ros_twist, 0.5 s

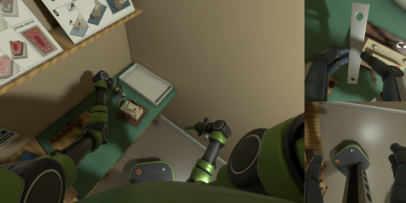R 326 -332 107, 6 -4 -100, -54 -84 0, 126, tips 0 -75 146, 12 74 147, -12 74 147. L 641 192 160, 15 3 -99, -29 -96 -7, 19, tips 0 18 145, 12 -17 147, -12 -17 147. Base. Camera 101 -6 970, 50 -5 -86, -9 -100 0

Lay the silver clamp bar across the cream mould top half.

right_twist: {linear: {x: 0.000, y: -0.001, z: 0.000}, angular: {x: 0.00, y: 0.00, z: 0.00}}
right_gripper: {position: 0.126}
right_thumb: {thumb_x: 0.000, thumb_y: 0.000, thumb_z: 0.000}
right_index: {index_x: 0.000, index_y: 0.000, index_z: 0.000}
right_middle: {middle_x: 0.000, middle_y: 0.000, middle_z: 0.000}
left_twist: {linear: {x: -0.099, y: -0.091, z: -0.031}, angular: {x: 0.03, y: 0.23, z: -0.44}}
left_gripper: {position: 0.004}
left_thumb: {thumb_x: 0.000, thumb_y: 0.000, thumb_z: 0.000}
left_index: {index_x: 0.000, index_y: 0.000, index_z: 0.000}
left_middle: {middle_x: 0.000, middle_y: 0.000, middle_z: 0.000}
cmd_vel: {linear: {x: 0.000, y: 0.000}, angular: {z: 0.000}}
